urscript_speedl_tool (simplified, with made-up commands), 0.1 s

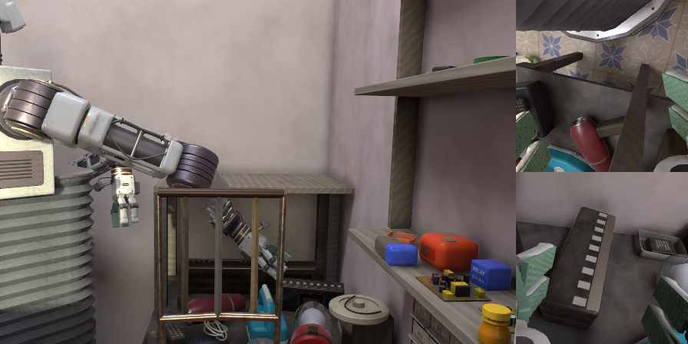R 87 464 1369, 80 59 -14, -17 1 -98, 94. L -394 335 1340, 13 95 -28, -46 31 83, 112. Camera 1016, 0 12 99, 100 -2 0

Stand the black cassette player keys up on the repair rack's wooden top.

right: speedl(in_tool([-0.020, -0.051, 0.041, 0.00, 0.00, 0.00]), a=5)
right: rq_move(41)
left: speedl(in_tool([0.000, 0.000, 0.000, 0.00, 0.00, 0.00]), a=5)
left: rq_move(0)
